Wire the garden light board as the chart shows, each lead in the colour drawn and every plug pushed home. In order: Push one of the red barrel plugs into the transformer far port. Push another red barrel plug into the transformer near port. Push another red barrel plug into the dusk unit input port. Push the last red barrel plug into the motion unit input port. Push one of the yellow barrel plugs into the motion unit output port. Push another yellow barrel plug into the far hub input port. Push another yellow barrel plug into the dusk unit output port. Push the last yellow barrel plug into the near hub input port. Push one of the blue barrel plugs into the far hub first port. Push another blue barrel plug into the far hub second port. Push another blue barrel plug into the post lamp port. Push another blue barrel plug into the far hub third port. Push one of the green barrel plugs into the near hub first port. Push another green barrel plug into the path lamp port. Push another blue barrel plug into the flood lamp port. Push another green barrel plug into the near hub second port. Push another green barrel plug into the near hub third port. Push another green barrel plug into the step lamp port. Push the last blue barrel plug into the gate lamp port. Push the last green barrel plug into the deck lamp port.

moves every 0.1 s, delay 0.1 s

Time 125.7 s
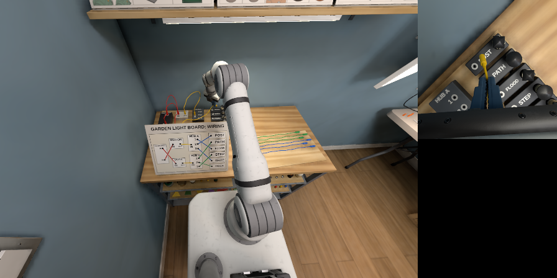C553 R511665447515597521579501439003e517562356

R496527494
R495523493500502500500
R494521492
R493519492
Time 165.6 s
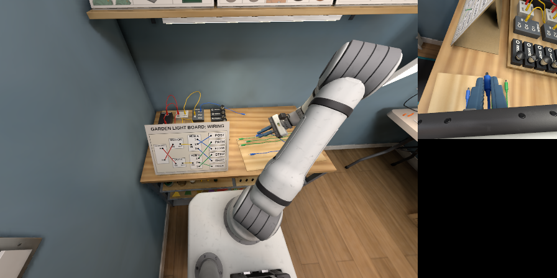C553 R569646368430571505477471593011e573533319

R527439509529489490500
R528440510529487491500
R528441512529486492500
R528442513529485492500
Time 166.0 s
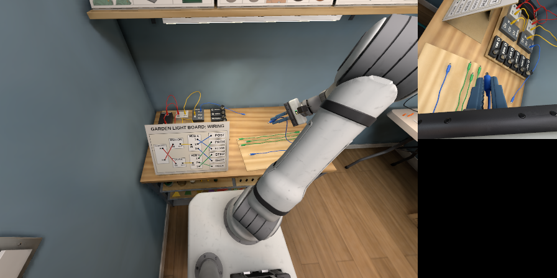C553 R580622372439575525458442570011e565522303

R527445515530484493500
R525448517530484494500
R520457522529483495500
R514466529528481495500
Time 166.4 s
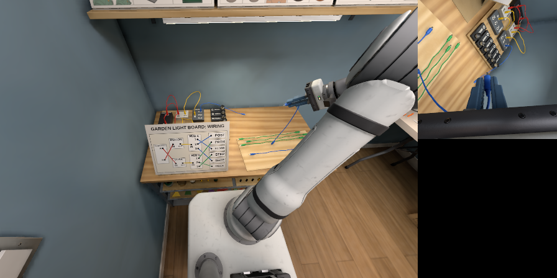C553 R591599377439568541439427531011e564520297

R508477537527480495500
R503487544526479496500
R496497550526478496500
R492504554525478496500
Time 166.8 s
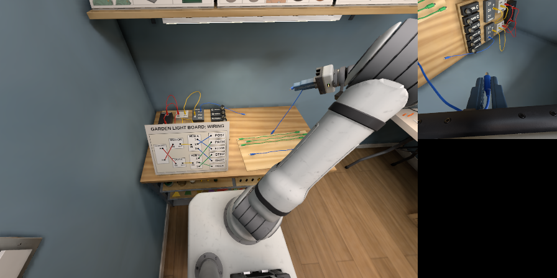C553 R596588393430554547432430479011e574527309

R491508553523479497500
R491508547520481497500
R493507536516485498500
R494505525511490499500
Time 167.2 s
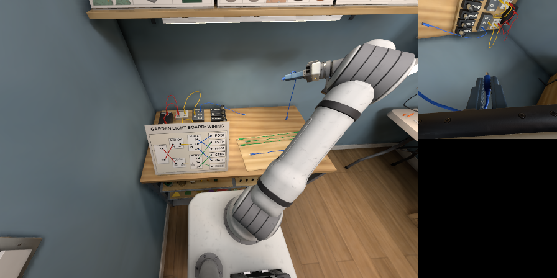C553 R593591411421546541439444444011e579538321

R497502512506495499500
hold
hold
R500500499
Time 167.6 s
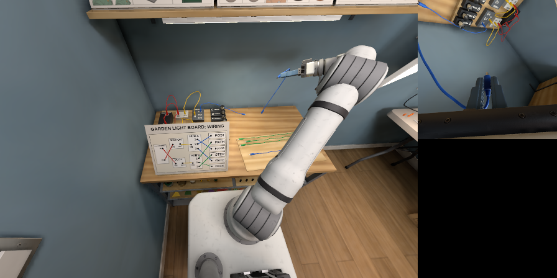C553 R592592418418543538444451433011e581544327

hold
hold
hold
hold
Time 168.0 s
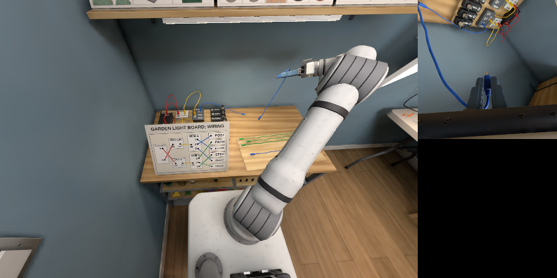C553 R592592418418543538444451433011e581544327

hold
hold
hold
hold
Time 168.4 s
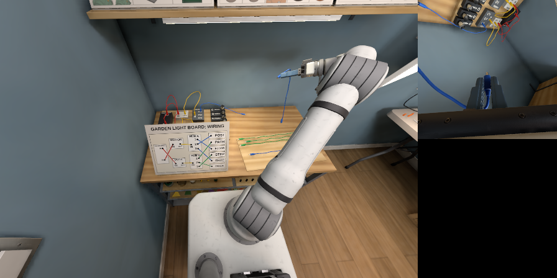C553 R592592418418543538444451433011e581544327

hold
hold
hold
hold
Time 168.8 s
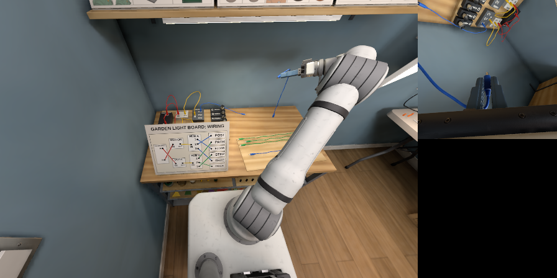C553 R592592418418543538444451433011e581544327

hold
hold
hold
hold
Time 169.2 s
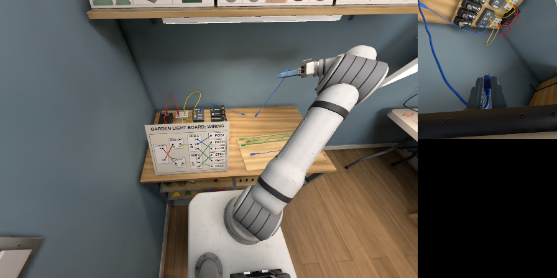C553 R592592418418543538444451433011e581544327

hold
hold
hold
hold
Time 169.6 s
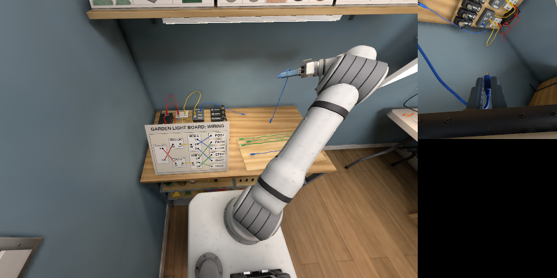C553 R592592418418543538444451433011e581544327

hold
hold
hold
hold
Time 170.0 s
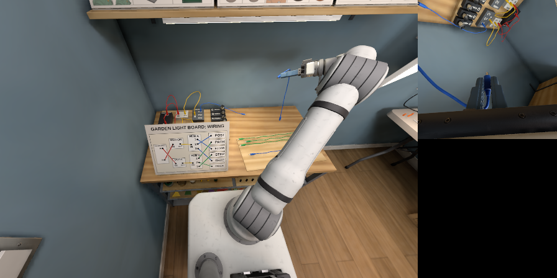C553 R592592418418543538444451433011e581544327

hold
hold
hold
hold
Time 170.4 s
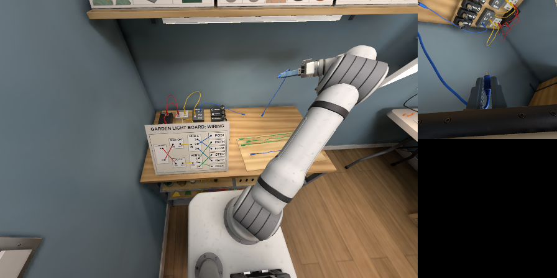C553 R592592418418543538444451433011e581544327

hold
hold
hold
hold
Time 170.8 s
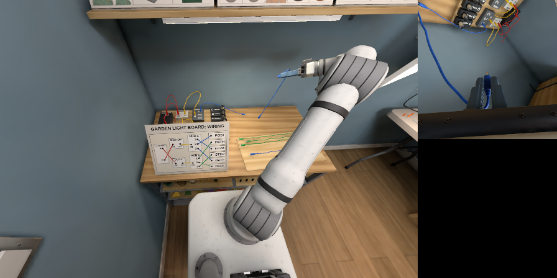C553 R592592418418543538444451433011e581544327

hold
hold
hold
hold
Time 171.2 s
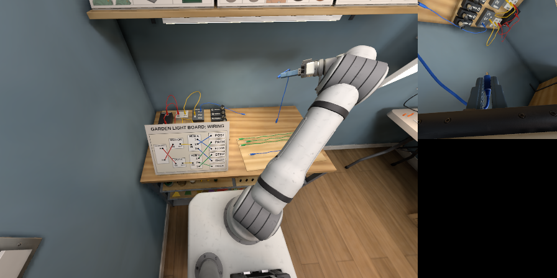C553 R592592418418543538444451433011e581544327

hold
hold
hold
hold
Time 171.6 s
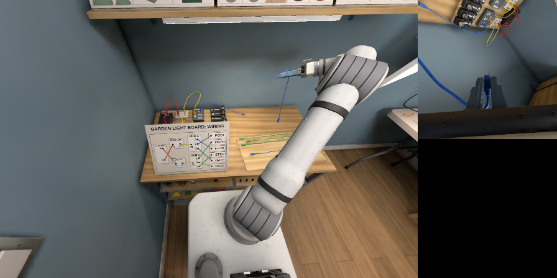C553 R592592418418543538444451433011e581544327

hold
hold
hold
hold
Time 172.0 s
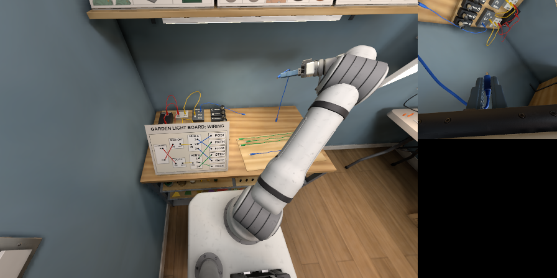C553 R592592418418543538444451433011e581544327

hold
hold
hold
hold
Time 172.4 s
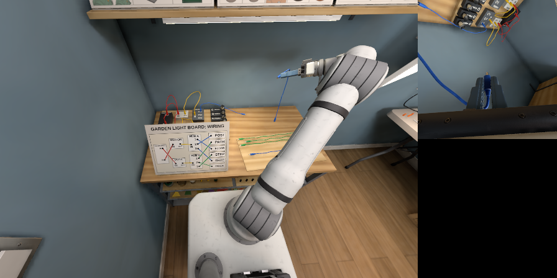C553 R592592418418543538444451433011e581544327

hold
hold
hold
hold
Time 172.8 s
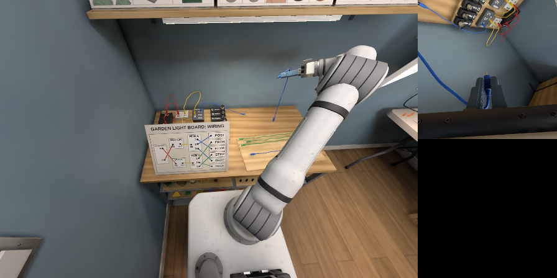C553 R592592418418543538444451433011e581544327

hold
hold
hold
hold
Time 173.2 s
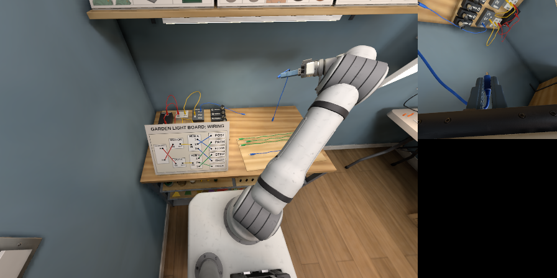C553 R592592418418543538444451433011e581544327

hold
hold
hold
hold
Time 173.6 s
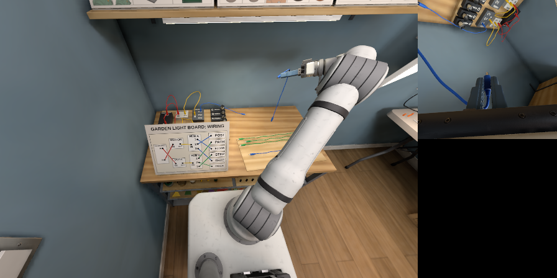C553 R592592418418543538444451433011e581544327

hold
hold
hold
hold
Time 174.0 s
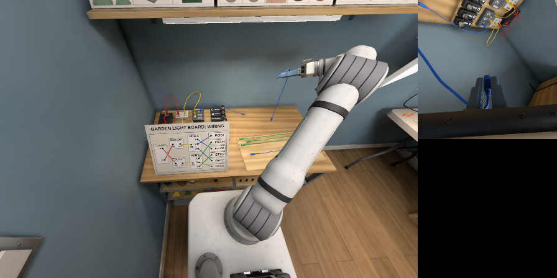C553 R592592418418543538444451433011e581544327

hold
hold
hold
hold
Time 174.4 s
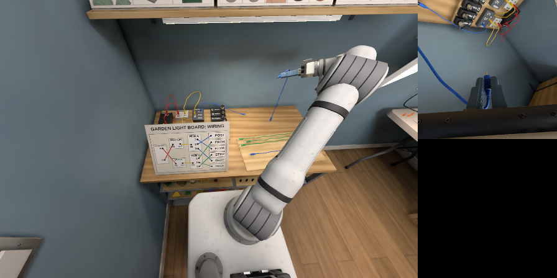C553 R592592418418543538444451433011e581544327

hold
hold
hold
hold
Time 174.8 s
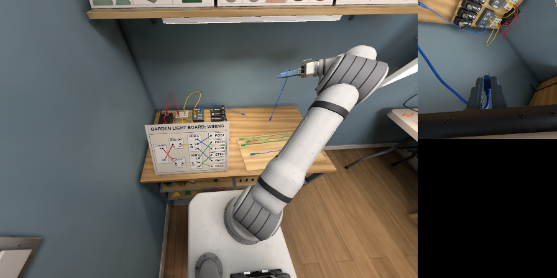C553 R592592418418543538444451433011e581544327

hold
hold
hold
hold
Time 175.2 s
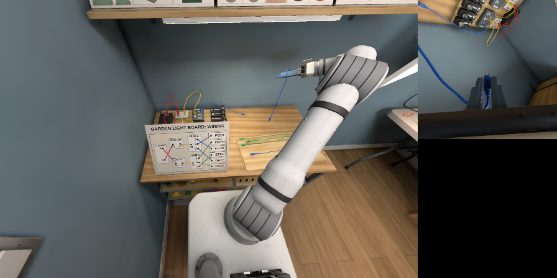C553 R592592418418543538444451433011e581544327

hold
hold
hold
hold
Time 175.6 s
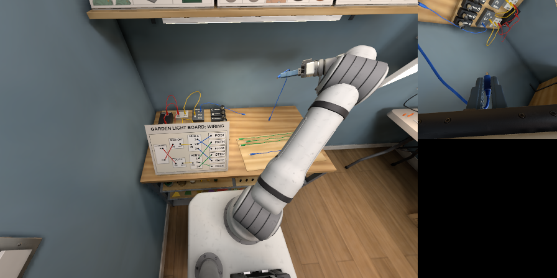C553 R592592418418543538444451433011e581544327

hold
hold
hold
hold
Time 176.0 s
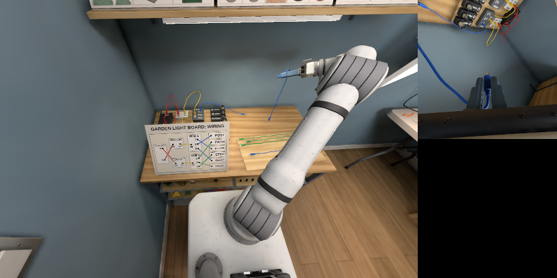C553 R592592418418543538444451433011e581544327

hold
hold
hold
R498502500
R490511500502499498500
